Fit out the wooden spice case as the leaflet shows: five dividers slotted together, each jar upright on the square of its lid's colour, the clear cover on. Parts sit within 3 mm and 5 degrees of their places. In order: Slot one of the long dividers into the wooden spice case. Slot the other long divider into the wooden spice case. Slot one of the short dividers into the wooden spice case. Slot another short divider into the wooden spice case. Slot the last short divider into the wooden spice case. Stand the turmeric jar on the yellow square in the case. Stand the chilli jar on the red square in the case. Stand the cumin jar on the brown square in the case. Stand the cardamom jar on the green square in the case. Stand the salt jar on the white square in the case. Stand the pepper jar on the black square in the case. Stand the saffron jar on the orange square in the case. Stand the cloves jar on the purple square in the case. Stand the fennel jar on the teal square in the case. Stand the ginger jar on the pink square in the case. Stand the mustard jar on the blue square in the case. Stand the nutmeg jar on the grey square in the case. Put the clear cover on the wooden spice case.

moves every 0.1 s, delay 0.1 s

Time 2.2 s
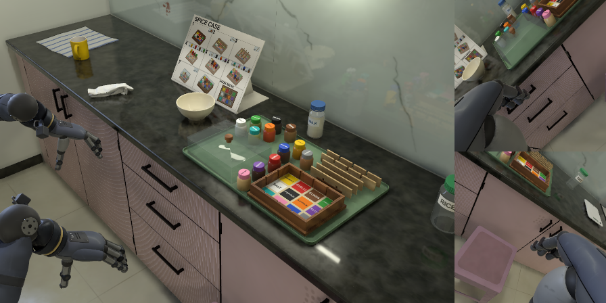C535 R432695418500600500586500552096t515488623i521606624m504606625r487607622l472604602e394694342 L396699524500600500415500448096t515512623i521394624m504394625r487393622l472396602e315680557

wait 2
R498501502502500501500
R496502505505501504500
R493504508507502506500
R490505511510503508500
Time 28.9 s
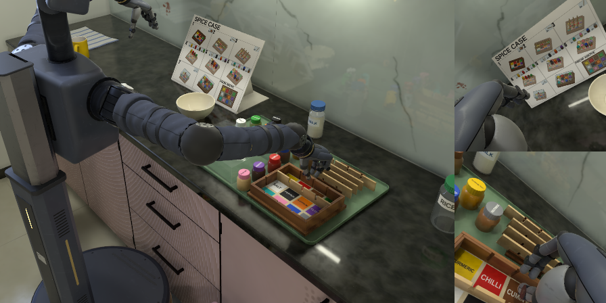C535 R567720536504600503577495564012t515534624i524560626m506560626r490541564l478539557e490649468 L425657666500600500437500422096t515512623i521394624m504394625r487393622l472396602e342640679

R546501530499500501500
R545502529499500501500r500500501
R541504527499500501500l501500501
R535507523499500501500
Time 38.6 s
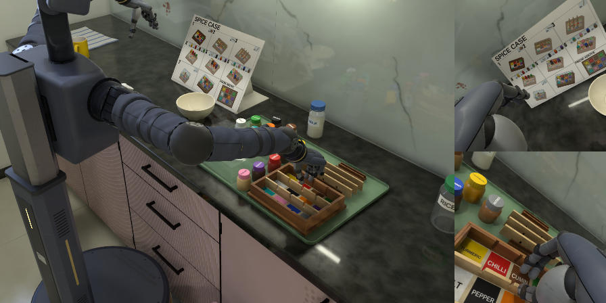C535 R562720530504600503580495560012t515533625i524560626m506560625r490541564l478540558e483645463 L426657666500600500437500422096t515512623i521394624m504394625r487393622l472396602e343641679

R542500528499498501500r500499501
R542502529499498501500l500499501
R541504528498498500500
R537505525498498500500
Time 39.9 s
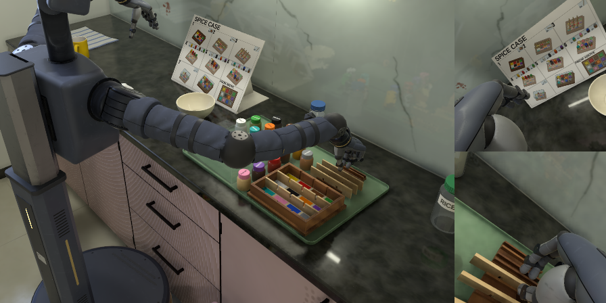C535 R593724552500600500576500565012t515533625i524560626m506560625r490540566l478539559e508669493 L426657666500600500437500422096t515512623i521394624m504394625r487393622l472396602e343641679

R500511500500499500500
R500511499
R500509499
R500506500
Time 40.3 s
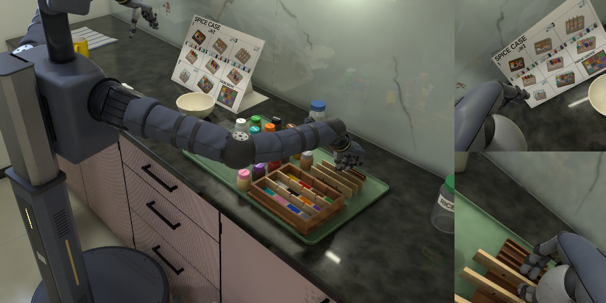C535 R593729552500600500576500565012t515533625i524560626m506560625r490540566l478539559e508671494 L426657666500600500437500422096t515512623i521394624m504394625r487393622l472396602e343641679

hold
R499501500
hold
hold
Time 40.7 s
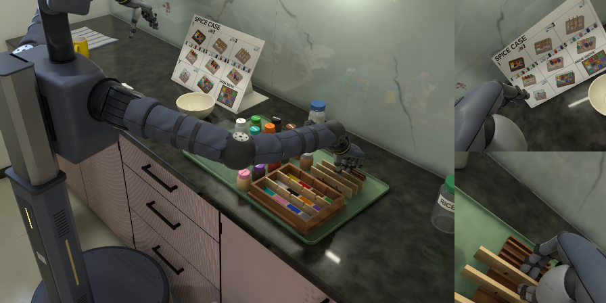C535 R593730552500600500576500565012t515533625i524560626m506560625r490540566l478539559e508671494 L426657666500600500437500422096t515512623i521394624m504394625r487393622l472396602e343641679

Rt500506500i500495500m500496500
Rm500495500
Rt500507500i500494500m500495500
Rt500506500i500494500m500495500
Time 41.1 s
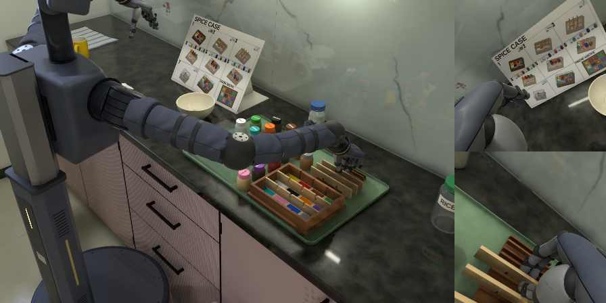C535 R593730551500600500576500565005t515537625i524557626m507557625r490540566l478539559e508671494 L426657666500600500437500422096t515512623i521394624m504394625r487393622l472396602e343641679

Rt501505498i500498499m500499499
R500500500t501510496i499496498m499497498r500500499l501501499
Rt502515494i498494497m499494497r500500497l501500497
Rt502516494i498492496m499493496l501500497
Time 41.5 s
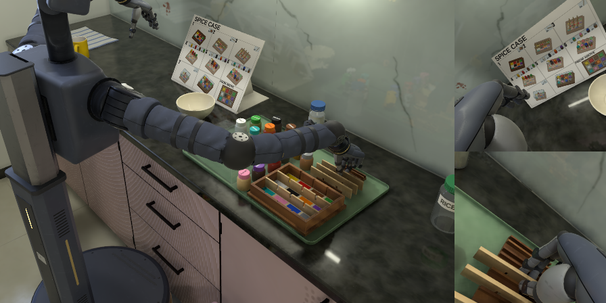C535 R593730551500600500576500565002t515539625i524555626m506556625r490540565l479539559e508671494 L426657666500600500437500422096t515512623i521394624m504394625r487393622l472396602e343641679

R500498500r500500497l501500497
R500493500i498492497r500500497l501501498
R500487500500502500500m500493497l500500498
R499483499500507500500r500500497l500500498
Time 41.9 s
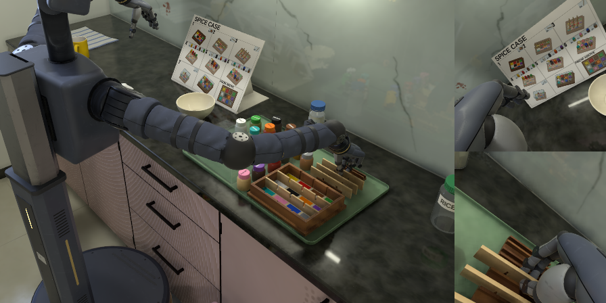C535 R593729551500600500576500565000t515540624i524555625m506555625r490540562l479539555e508671494 L426657666500600500437500422096t515512623i521394624m504394625r487393622l472396602e343641679

R498482498500512500500
R495481496500515501500t502514495r500501497l500501498
R493480492500516501500
R492482489500517501500
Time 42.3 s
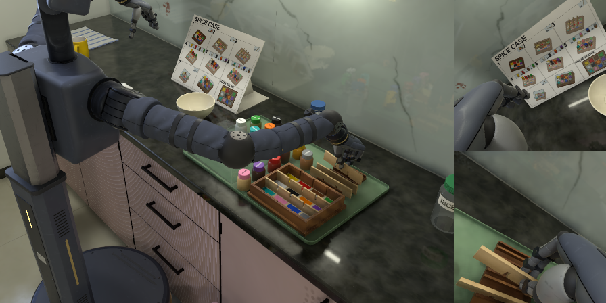C535 R592721550500600500585500552000t515540624i524555626m507555625r490540559l479540553e507668491 L426657666500600500437500422096t515512623i521394624m504394625r487393622l472396602e343641679

R490484488500518501500r500501499l500501499
R489486487500518501500
R488488485500517501500
R487491484500517501500r499501499l500501499
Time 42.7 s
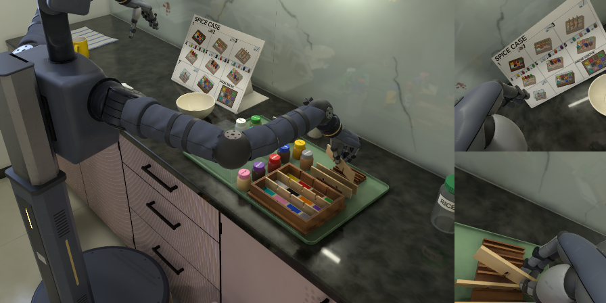C535 R588714545499600500596501527000t515540624i524555626m507555625r490542557l478541552e504664485 L426657666500600500437500422096t515512623i521394624m504394625r487393622l472396602e343641679

R486493484500518502500
R486494484500518502500
R486495483500517501500
R486496483500517501500
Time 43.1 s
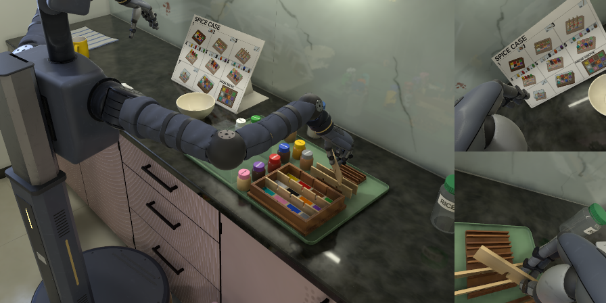C535 R582711538497600501600503500000t515540624i524555626m507555625r489542556l478542551e501660480 L426657666500600500437500422096t515512623i521394624m504394625r487393622l472396602e343641679

R485497483500517502500
R485499483499517502500
R486500482499517501500
R486502483500517501500
